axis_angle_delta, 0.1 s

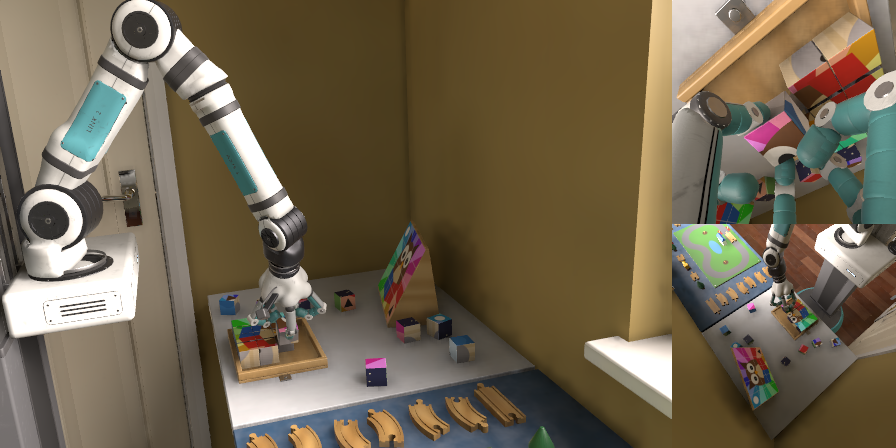R 447 16 90, 3 40 -92, 1 92 40, 36, tips 0 -31 147, 26 -8 108, 14 19 147, -13 20 148, -25 -8 108. Base. Camera 258 -1185 631, 24 93 -27, 96 -26 -6

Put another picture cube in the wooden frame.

position: 0.0 0.1 -2.4; rotation: 0.78 -0.05 -0.63 0.6; gripper: 2.2; thumb: 0.0 1.3 -0.6; index: 0.0 0.0 0.0; middle: -0.2 -1.1 -0.5; ring: 0.2 -0.9 -0.3; little: 0.0 0.0 0.0
base: 0.0 0.0 0.0
